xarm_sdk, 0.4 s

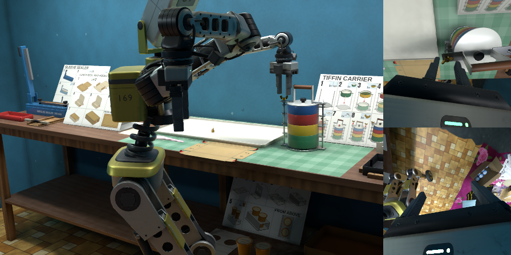R 160 -554 1116, 0 0 -100, 0 -100 0, 110. L 475 388 1008, 0 0 -100, 68 -73 0, 37. Base. Camera 279 -1590 1349, -9 97 -23, 100 8 -5
right.set_servo_cartesian([160.1, -553.6, 1116.5, 180.0, 0.0, 0.0])
right.set_gripper_position(850)
left.set_servo_cartesian([475.0, 387.9, 1008.2, -180.0, 0.1, 43.1])
left.set_gripper_position(282)
base.move(0.0, 0.0, 0.0)

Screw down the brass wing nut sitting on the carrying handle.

right.set_servo_cartesian([160.1, -553.6, 1116.2, 180.0, 0.0, 0.0])
left.set_servo_cartesian([475.0, 387.8, 1008.8, -180.1, 0.1, 99.3])
